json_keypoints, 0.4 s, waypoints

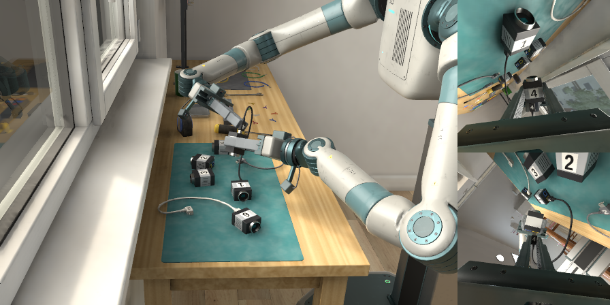R 504 -17 152, -52 83 -17, -66 -53 -53, 14. L 516 21 112, 70 -69 -18, 69 57 45, 44. Base. Camera 606 1150 611, -6 -91 -42, -100 5 3
{"right": {"points": [567.1, -117.4, 172.7, 515.6, -8.3, 161.1, 492.9, -26.4, 142.7]}, "left": {"points": [432.1, 104.3, 133.9, 537.5, 39.2, 126.1, 493.8, 2.9, 97.6]}, "base": [0.0, 0.0, 0.000]}

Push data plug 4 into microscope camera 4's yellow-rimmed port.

{"right": {"points": [563.5, -112.9, 168.2, 508.2, -7.0, 153.1, 494.7, -17.6, 142.1]}, "left": {"points": [431.1, 103.7, 134.1, 533.1, 35.7, 123.9, 496.2, 5.0, 100.3]}, "base": [0.1, 0.0, 0.000]}
